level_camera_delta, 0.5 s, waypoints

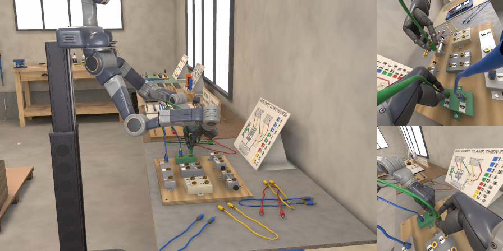R 36 492 1764, -55 69 46, 64 0 77, 2, tips 11 35 124, 16 58 126, 7 45 63, -11 43 55, -22 42 51. L 5 576 1868, -4 100 -6, -69 2 72, 0, tips 15 -38 124, 16 -54 126, 6 -44 68, -10 -40 60, -21 -40 54. Base. Camera 1524, 0 25 97, 100 1 0

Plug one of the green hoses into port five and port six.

R502501500500500500498t503517494i503483494m500500500r501500500l500500500 L500522504501500501500t501487495i502514495m500500497r500499497l500499497 B500500500
